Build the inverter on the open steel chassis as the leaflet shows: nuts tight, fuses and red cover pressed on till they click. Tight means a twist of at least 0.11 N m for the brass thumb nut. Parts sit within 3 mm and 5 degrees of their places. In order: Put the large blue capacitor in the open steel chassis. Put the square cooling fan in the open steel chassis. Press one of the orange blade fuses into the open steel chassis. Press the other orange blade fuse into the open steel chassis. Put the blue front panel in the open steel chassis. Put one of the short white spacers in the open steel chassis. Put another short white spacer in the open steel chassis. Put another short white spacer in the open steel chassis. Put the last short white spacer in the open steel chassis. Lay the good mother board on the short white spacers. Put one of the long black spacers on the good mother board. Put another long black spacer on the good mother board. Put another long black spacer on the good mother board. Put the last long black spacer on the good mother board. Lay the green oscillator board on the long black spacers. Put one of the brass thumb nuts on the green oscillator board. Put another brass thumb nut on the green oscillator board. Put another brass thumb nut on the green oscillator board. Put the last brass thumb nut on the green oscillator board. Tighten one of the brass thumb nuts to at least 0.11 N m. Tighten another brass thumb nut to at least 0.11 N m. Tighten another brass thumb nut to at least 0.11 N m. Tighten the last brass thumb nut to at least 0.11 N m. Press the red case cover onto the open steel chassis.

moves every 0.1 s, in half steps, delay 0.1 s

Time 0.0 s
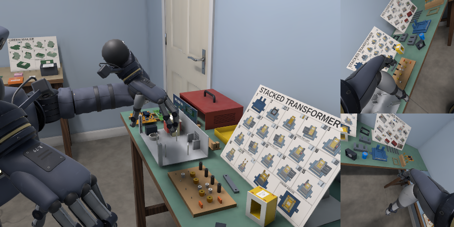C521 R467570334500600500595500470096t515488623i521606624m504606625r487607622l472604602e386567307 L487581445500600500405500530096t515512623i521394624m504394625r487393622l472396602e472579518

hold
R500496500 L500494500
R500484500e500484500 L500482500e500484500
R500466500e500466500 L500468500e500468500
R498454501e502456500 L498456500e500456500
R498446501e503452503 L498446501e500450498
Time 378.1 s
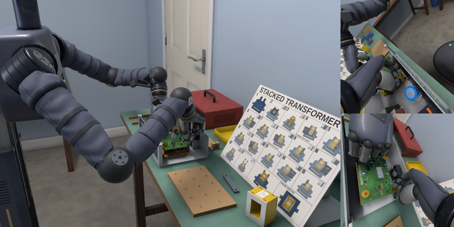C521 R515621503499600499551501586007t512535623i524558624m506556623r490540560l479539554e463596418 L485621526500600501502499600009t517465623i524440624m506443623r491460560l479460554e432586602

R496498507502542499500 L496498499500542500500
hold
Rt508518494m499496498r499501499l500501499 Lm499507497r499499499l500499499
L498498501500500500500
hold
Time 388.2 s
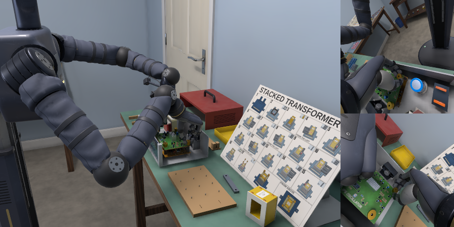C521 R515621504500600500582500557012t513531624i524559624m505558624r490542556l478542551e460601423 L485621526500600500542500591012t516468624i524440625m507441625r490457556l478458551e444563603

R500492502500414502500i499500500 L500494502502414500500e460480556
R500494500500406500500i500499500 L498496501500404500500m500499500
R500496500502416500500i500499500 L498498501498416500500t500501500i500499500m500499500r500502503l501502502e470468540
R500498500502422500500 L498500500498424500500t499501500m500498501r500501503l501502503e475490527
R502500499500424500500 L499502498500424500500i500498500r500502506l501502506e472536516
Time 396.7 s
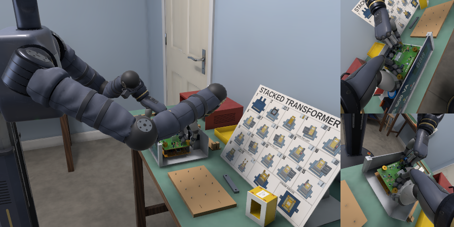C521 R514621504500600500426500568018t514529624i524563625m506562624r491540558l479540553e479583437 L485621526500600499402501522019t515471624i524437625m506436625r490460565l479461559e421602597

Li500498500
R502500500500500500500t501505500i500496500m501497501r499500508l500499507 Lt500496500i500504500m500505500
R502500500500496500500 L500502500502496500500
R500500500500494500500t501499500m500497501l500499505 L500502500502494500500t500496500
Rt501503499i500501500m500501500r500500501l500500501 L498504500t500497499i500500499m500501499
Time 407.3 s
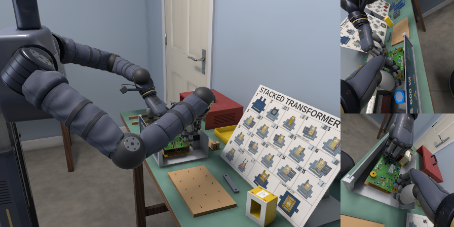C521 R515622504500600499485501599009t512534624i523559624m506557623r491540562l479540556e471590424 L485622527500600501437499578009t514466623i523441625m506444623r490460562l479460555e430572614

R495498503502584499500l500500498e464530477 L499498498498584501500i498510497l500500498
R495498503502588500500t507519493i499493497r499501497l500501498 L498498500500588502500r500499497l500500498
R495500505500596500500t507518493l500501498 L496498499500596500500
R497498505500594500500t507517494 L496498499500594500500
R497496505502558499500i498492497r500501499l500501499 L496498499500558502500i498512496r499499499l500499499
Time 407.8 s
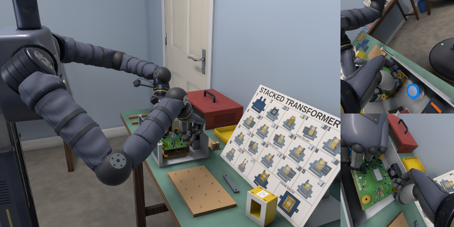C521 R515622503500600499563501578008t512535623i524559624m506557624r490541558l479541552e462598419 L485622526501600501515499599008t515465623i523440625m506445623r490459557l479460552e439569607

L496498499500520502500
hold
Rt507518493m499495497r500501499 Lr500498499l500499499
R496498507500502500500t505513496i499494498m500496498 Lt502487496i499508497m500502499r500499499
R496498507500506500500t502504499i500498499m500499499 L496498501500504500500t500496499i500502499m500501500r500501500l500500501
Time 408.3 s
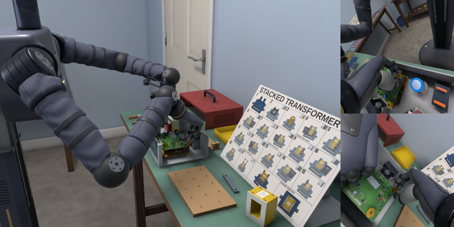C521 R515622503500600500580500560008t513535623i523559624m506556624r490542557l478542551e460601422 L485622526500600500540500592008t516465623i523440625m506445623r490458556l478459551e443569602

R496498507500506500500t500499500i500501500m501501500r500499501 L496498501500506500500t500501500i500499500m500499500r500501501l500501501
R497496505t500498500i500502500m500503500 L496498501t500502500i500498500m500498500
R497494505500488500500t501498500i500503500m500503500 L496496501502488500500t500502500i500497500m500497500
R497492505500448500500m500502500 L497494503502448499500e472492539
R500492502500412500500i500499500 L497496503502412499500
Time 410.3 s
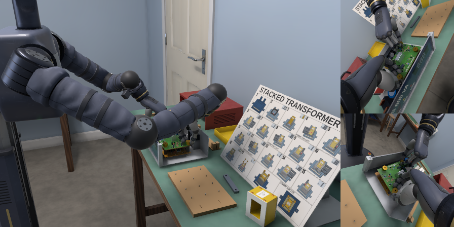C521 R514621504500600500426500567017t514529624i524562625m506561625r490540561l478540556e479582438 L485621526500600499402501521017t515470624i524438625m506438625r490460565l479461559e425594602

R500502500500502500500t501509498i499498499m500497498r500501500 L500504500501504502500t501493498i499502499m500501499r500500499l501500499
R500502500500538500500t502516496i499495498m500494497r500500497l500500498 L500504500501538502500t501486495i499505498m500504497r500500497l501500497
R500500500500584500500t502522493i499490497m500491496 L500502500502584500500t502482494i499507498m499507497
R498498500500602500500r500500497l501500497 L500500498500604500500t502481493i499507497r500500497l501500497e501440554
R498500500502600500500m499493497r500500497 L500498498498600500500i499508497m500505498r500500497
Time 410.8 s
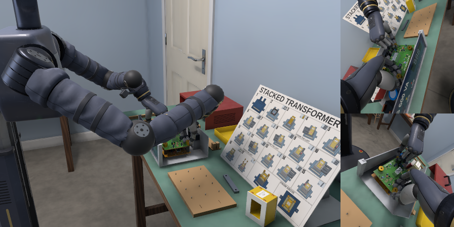C521 R515622504500600499448501585010t514533624i523558624m506556624r490540563l479539558e476585431 L484622526499600501412499548010t516466624i523440625m506442623r490460564l479461557e424590606

R496500501502596500500t505520493m499492496r500500497l501500498 L502498500498596500500t501481493i499509497m500506498r500500497l501499498
R495498503502594500500m499493497r500500497l500500498e454544468 L500498500498596500500r500500497l500500498
R495498503502594499500t507519493r500500497l500500498e452552493 L500498498498594500500r500500497l500500498
R495498503500600498500 L500498498498600501500i499510497l500500498
R495500505500606500500t507518494m500494497r500501498l500501498 L498498500498606501500r500499498l500499498
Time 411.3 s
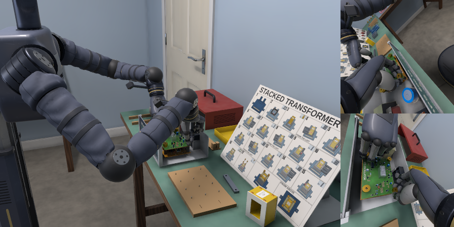C521 R515622504500600499536501593007t512534623i524558624m506555624r491540559l479540554e464596420 L485622526500600501485499599009t515466624i523440625m506443624r490460559l479461554e431579609

R497498505502582500500 L498498500498582501500
R497498505502538499500t507516494i498492497m500495497l500501498 L498498500500538500500
Rt506516495m500495498r499501499 Lt502481493i497511496r499499499l500499499
Rt506515495i498493497m500496498l500501499 L496498499500500500500
R497498505500500500500 Li498511496
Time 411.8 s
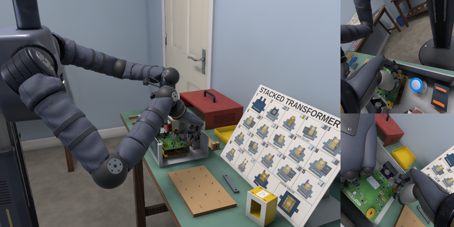C521 R515622503500600500581500559008t514534623i524558625m506555624r490541557l479541552e459602423 L485622526501600500540500592008t515465623i524441625m505444624r490459557l479460552e440577600

R497498505500502500500t503507498i499497499m500498499 L498498500500502500500t501491497i500505498m500502499
R496498507500506500500t499500500i501500500m500500499r501500500l500499500 L498498500500506500500t500500499i501500500m500499500r501500500l500501500
Rt500499500i500501500m500502500 Lt500502500i500498500m500498500
R497496505500498500500t500498500i500503500m500503500 L498496501500498500500t500502500i500497500m500497500
R497494505500466500500t501498499i500504500m500503500 L498494501500466500500i500497500
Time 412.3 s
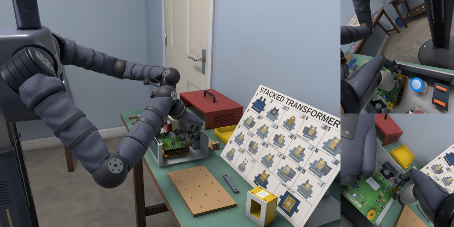C521 R515622504500600500582500557011t512532624i524559625m506556624r491541557l478541551e459603424 L485622526500600500543500590012t515468624i524440625m505442624r491458557l478460551e441577599

R497492503500420500500t501499500i500502500e521470472 L498496501502420500500
R498492500500396500500e530460476 L500498502502396500500
R500494500502394500500e536460496 L500498500498394500500m500498500r500501501l501500501e445520542
R502498499502396500500 L499498498499398498500e440562510
R500500498502396500500m500501500r500499501l501500501 L500500500500396498500t500501500r499501502l500500502e443588480
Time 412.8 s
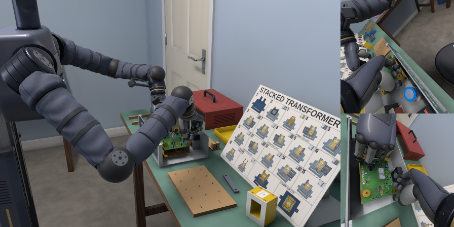C521 R514620504500600499527501596016t513530624i524562624m506559624r491541557l478541551e465595420 L485621526499600501475499597016t515469624i524437625m505440624r491459557l478460551e430579609

R500500500501394502500 L502502500500392500500i499499500m501498501l501502502
R500504500500388502500t501500500i500501501m500503501r499499502l500500502 L502504500500386500500m501498501r499499504l500501504e483562453
R501506502500396500500m500503501l500498502 L502506500500394498500t500501500r500500504
R500504502500438500500r500500502l500499502 L500504500500436498500t500501501m500499501
R500502500500478500500r500500502 L500502500502478499500r500500502l501500502
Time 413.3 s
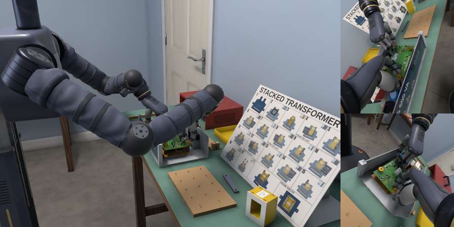C521 R514621504500600500433500574018t514529624i524563625m506562624r490540559l478540553e478584436 L485621526499600499405499531017t515470624i523438624m506437625r490459562l478461556e422598600

Rl500500501 Li501496501r500500502
Rr500500502l500500501 Li501496502r500500502l500500502
Li501495502
Rm501501500 Li501494502r500500501
Rl501500501
Li501493502
R500502498 Li501492502
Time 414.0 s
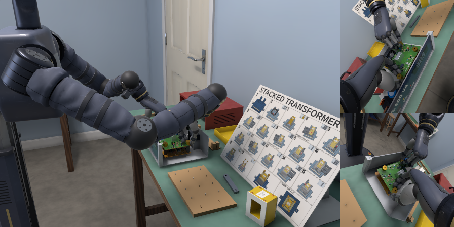C521 R514622504500600500426500567018t514529624i524563625m506562624r491540562l479539556e479583438 L484621526500600500402500522018t515471625i523439625m506436625r490459565l478461559e422599598

Rm500501501
Li501491502
Ri500499500m500502502r500500502l500500502 Lt500498500i501494502m500501500r500500501l501500501
R500502500500498500500t501504501i500495500m500497501r500500504l500500504 L502504500500498500500t500497500i500498501
R500502500500494500500m500496501 L502504500500494500500t501492498i500502500m500504499r500500499l500499500
Rt501500500i500499500m501500500 Lt502485495i499506498m500508497r500500497l500500498
R500502500500500500500t501505498i499499499m500500499r499500500l500500499 Lt502478492i499511496m500510495l501500497
R500500500500532500500t501510496i499497498m500498498r500500497l500500497 L502500499502534500500m500507497r500500497l501499497
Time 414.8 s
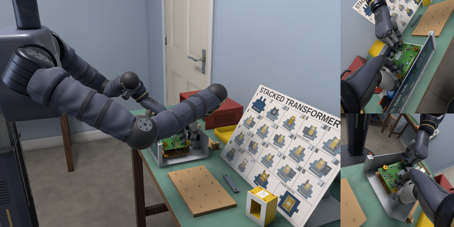C521 R515622504500600500425500566014t515530625i524560626m506559625r491540566l479539560e479583439 L484622526500600500402500519010t515466624i523440625m506442624r490459564l479461558e422600597

R500500500498580500500t501513496i499495498m500497498r500500497l501500497 L502500499502582500500r500500497l501499497
R498500500500604500500t502515495i499494498m500495498r500500497l501500497 L502498499500604500500r500500497
R498498500502606500500t504516495i499493498m500495498r500500497 L500498498498606500500r500500497l500500498
R498498501502604500500t505518494i499492497m499494498r500500497l500500498 L500498498498604500500t503481493l500500498
R498498501502604499500t506519494i498491497m499493497r500500497l500500498 L500498498498604501500r500499497l500500498
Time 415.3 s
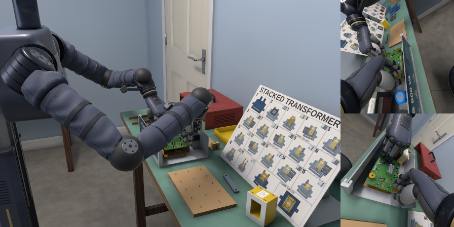C521 R515622504500600499493501600009t512534623i523558625m506557623r490540561l479539556e471590424 L485622526500600502444499583009t515465624i524441624m507442624r490460559l479460554e423590607

R498498501502604499500i498490497r500500497l500501498e460538480 L500498500498602501500
R497498503500606500500m500495498l500501498 L500498498498606500500l500499498
R497498505500604500500i498489496r500501498l500501498 L499498498498604500500
R497498505502570499500 L498498500498570501500m499506497r499499499
hold
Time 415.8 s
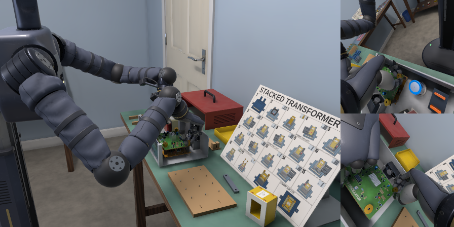C521 R515622504499600500577501563008t512534624i523558625m505555623r491540558l479540552e461600421 L485622526500600500535500594009t515465624i524441625m507442624r490459557l478459551e437582600

R497498505500504498500t507517495i499491497m500497499r499501499l500501499 L498498500500504500500
hold
R497498505500500500500t506513496i499493497m500498499 Lt502485495i498507498m500504498r500499499l500499500
R497498505500504500500t502505498i499497499m500499499r501500500 L499498498500504500500t501494498i499503499m500502499
R497498505500506500500t500499500i499501500m500501500l500499501 L498498500500506500500t500501500i500499500m500499500r500501500l500501500
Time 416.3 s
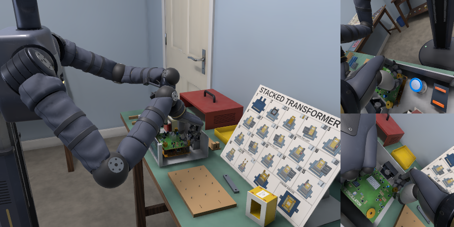C521 R515622504500600500581500559008t513534624i524558625m506556624r490541557l478542551e460601422 L485622526500600500540500591009t515465624i524441625m506442623r490457556l478458551e439581598

Rt500498500i499502500m500502500 L498498500t500502500i500498500m500498500r500501500l500501500
R497496503500492500500t500498500i500503500m500503500 L498496500500492498500t500502500i500497500m500497500
R497494503500452500500t501498500i500503500m500503500 L498494500502452499500e474502533
R498492501500408500500 L498496501502408500500
R500492500500390500500e533458483 L500498502500390500500i501500500
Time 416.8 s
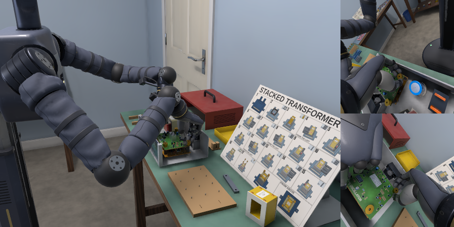C521 R514621504500600499565501576016t512530624i523562625m505560624r491541557l478541552e461600421 L485621526500600501519499598015t515468624i524437625m506439624r490458556l478459551e437582600

R502496500502388500500e536464511 L498498500498388500500t500501500i500499500m500499501r500501502l500500503e432558519
R502498500501388502500 L500498500499388498500m500498501e429594477
R502498500501388502500 L501502502500388498500t500502500r500501505l501501502e445584462
R500502502502386500500 L501504502502386500500m500498501l502502503
R498506501502386500500 L500506500500384498500l501502503
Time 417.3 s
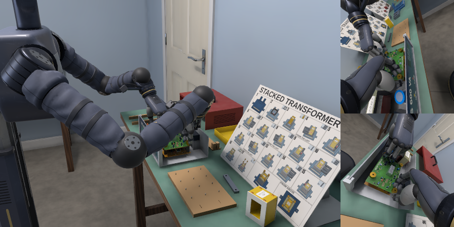C521 R515621504500600499466501594016t513530624i523562625m505560624r491541557l478541552e472589425 L485621526499600500424499565018t515470624i524436625m506437625r490460560l478460554e421597602

R500504500502420500500 L500504500500416498500r500500502l501501503
R500502500500466500500 L502502500500464498500i500497501r500500502l500500502
Ri500501500r500499501 Lt500500501r500500502
Rt501500500m500502501r500498503l500500503 Li500495502r500500502l500500502
Ri500501500 Lr500500502
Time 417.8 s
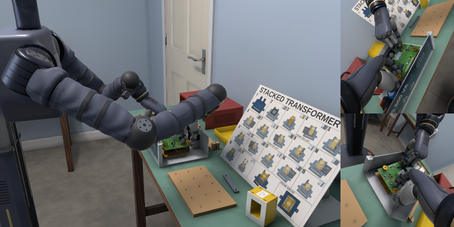C521 R514622504500600500426500568017t513529624i523563625m505560624r491541557l478541552e479583438 L485622526500600499402500522018t515471624i523439624m506436625r490460564l479461558e419605593

Rm501503501l500500502 Li501494502e511484513
Rr499500501 L502502500i501493502e527458535
Rm501503501r499501501l501499501 L502502500i501492502e535442543
Rm500503501 Li501491502e535436541
Rm500504501r500501501 Le534434537
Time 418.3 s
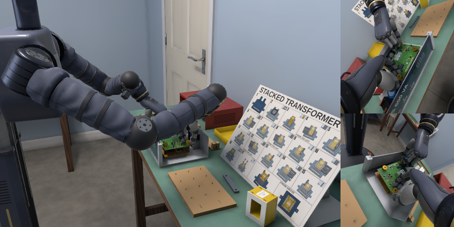C521 R514622504501600500426500568018t513529624i523563625m506561624r490540560l478540555e479583438 L484621526500600500402500522018t515470625i523439625m506436625r490460565l479461559e423597599

Li502490502e533432533
Rm500504501 Li502489502e533430526
Le532428522
Li502488503e533426516
L502502499e533426510
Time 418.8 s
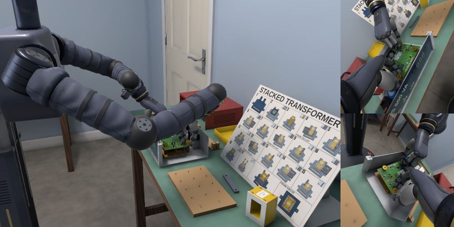C521 R514622504501600500427500568018t513529624i523563625m506562624r490540561l479540556e479583438 L484621526500600500402500522018t515470625i523439625m506436625r490460565l479461559e432579608

Rm500504502 Li502487503e530428505
Li502487502e522444501
Li502486502
hold
Li502486502
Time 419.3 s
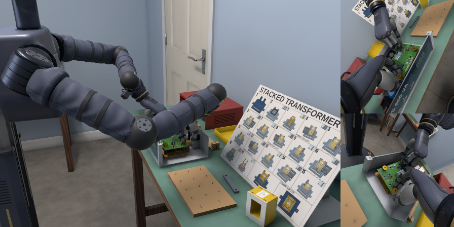C521 R514622504501600500427500568019t513529624i523563625m506562624r490540561l479540556e479583438 L484621526500600500402500522018t515470625i524438625m506436625r490460565l479461559e438563610

Rm501504502 Li502486502
Rt502501500m501503502r500500505l500500504 Lt500497500i502490502m501501500r500500501
R500502500500496502500t502505500i500496500m501498501 L504502499502496500500t500495500i501500501m501505500
R500502498500494502500m500497500 L504502499502494500500i500502501
R500504498500496500500t501500500i500496500m500497500 L504502499500496500500i500503501
R500502500500502500500t501504499i500501500m500500499 L502502499500502500500t501493498i499500500m499501499
R500500500500534500500t501511497i500498499m500498499r500500498l501500498 L500504500500534500500t502484495i499502499m499504498r500500497l500499498
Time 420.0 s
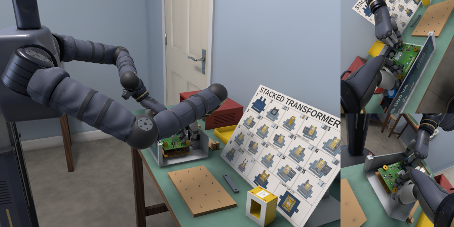C521 R515622504500600500425500566014t515531624i523560625m506559625r490540566l478540560e479582438 L485621526500600500402500519012t514468625i524441625m507441625r490460566l479461559e439564609

R500500500498576500500t502519494i499494497m500495497r500500497 L500504500500576500500t502482494i499503498m499505497l501499497e482454533
R498500500500588500500t503521493i499493497m500493497r500500497l501500497 L500502500500590500500t502485495m500504498r500500497e492428527
R498500500502576500500t504520493i499492498m500493498r500500497 L502500500500578500500t501484494i499505498m500504498r500500497l501499498
R498498501502566500500t506520493i499493498r500500497l500500498 L502500499498564500500t501482493i499507497m500506497r500500497l500500498
R497498503500562500500r500500497l500500498 L502500499498560500500t500480492m500507497r500500497l500500498
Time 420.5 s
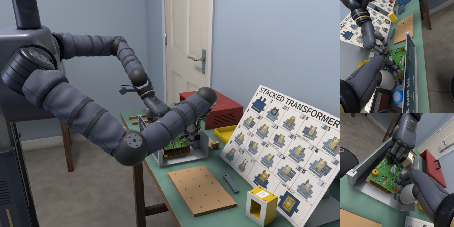C521 R515622504500600499473501596008t512534623i523558624m506557623r490540563l479540557e472589426 L484622526499600501429499570009t516465624i523440625m506442624r490460562l479460556e437552614

R495498503500560498500r500500497l500500498 L502500500498560500500r500500497l500500498
R495498503502558499500m499495497r500500497l500501498e469528482 L502498499498560500500l500499498
R497500503502558500500e465540500 L502498499500560500500t499481493r500499497l500499498e504538491
R497500503500560500500t507517494r500501498l500501498 L501498496498560500500l500499498e503570486
R497498505500572500500 L500498498498574500500e509586471
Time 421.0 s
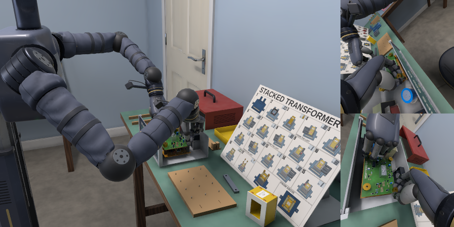C521 R515622504500600500529500596008t512534623i524558625m506556623r491540558l479540553e464596420 L485622527500600501477499597009t516465624i523440624m506442624r490460558l478459553e439550612

R497500505500594500500t507518494i498492497l500501498e472538524 L500500498498594500500r500499499l500499499
R497498505502582499500t507519493m500496498r499501499 L499498498498582500500e535532447
R497498505502542499500 L499498498498542500500
Lt499481493r499498499
Rr500502499 L499498498500504502500
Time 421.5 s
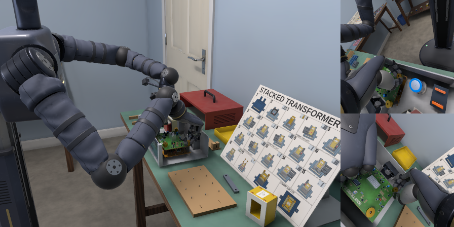C521 R515622503500600500580500560008t513534623i523559625m505556623r490542556l478542551e458603424 L485622527501600500539500592008t516464624i523440624m506442624r490458556l478458551e444563604

hold
R499498506 L499498498500500500500
hold
R499498506500500500500
hold
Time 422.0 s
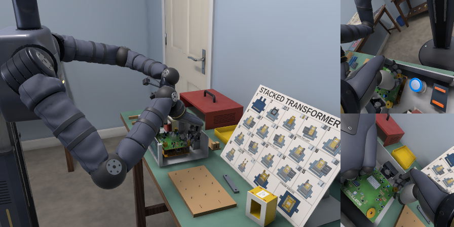C521 R515622503500600500581500559008t513535623i523559625m505556623r490543556l478542551e458603424 L485622527500600500540500592009t515464624i523440624m506442624r490457556l478458551e444563603

hold
R499498506500504500500t503509497i499495498m500498499 L499498498500504500500t499491497i499504499m500504498
R499498506500506500500t500501500i500499500m500499500 L499498498500508500500t500501500i500501500m500501500
R499496506t500499500i500502500m500502500 L499498498500504500500t500501500i500498500m500498500
R497494505500490500500t501498500i500503500m500503500 L498496500500492500500t500502500i500497500m500497500
R497494505500450500500i500503500m500503500 L500494500500452500500i500496500m500497500
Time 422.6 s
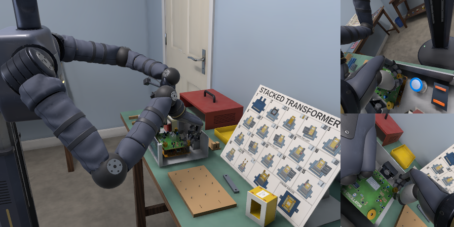C521 R515622504500600500582500557011t512532624i523559625m505556623r490543556l478542551e459603425 L485622526500600501542499591011t516467624i523440624m506441624r490457556l478458551e444563602

R498492501500412500500 L500494500500412498500e457482558
R500492500502406500500 L498496501500406500500i500500499e460466556
R502496500502416500500 L498498500498416500500i500503500
R502498499502422500500 L500500500498422500500t500502500i500502500m500499500r500501501l500500501e473496528
R502498499502424500500 L498500500498424500500r500501502e469540517
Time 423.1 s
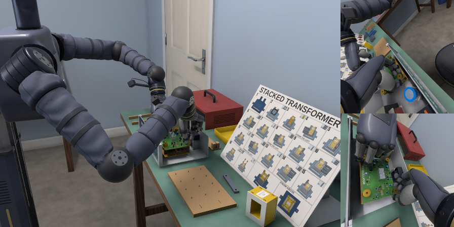C521 R514621505500600499528501596016t513530624i523562625m505560624r490543556l478542551e465595420 L485621526500600501476499597015t516468624i523438624m506438624r489457556l478458551e437557613

R502500500502424500500 L498500500500424500500l501501502e466578504
R500500502500422500500t499501499 L500500500500420498500i500498501m500499501r500500502l500501502e468600486
R498504500500408500500 L502504500500408498500m500499501r501503504l501502505e474614461
R500508500500396500500 L502508500500394500500t500501500i500498501m500499501r500502506l500501504
R502506500500426500500 L501506502500422500500l500500503
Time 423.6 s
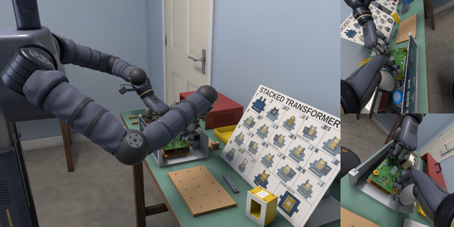C521 R514621504500600500453500588016t513530623i523562625m505560624r490543556l478542551e475587430 L484621526500600500416500554018t516470624i523437625m506437625r490459559l478459554e429578612

R502502500500470500500 L501502502502468499500i501497501r500499503l500500502
Li501496501r500500502
Rt500501500 Li501496501
Li500499500m500499500r500500501
Ll501501501
